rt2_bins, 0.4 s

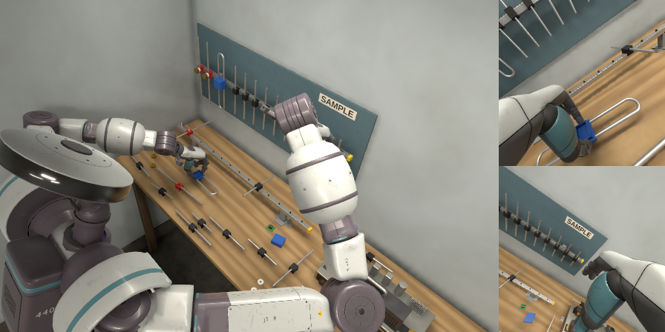R 687 -157 508, 0 0 -100, 100 0 0, 119, tips 21 -14 152, 30 130 154, 6 130 155. L 663 388 66, 4 -1 -100, -100 6 -4, 21, tips 22 -29 152, 22 -86 155, 8 -54 90. Base. Camera 10 -599 1211, 51 52 -68, 74 -68 4

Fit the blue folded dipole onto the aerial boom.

0 128 128 128 128 128 128 0 128 128 128 128 128 128 128 128 128 150 155 153 120 130 210 243 127 123 128 128 133 127 128 127 127 128 128 128
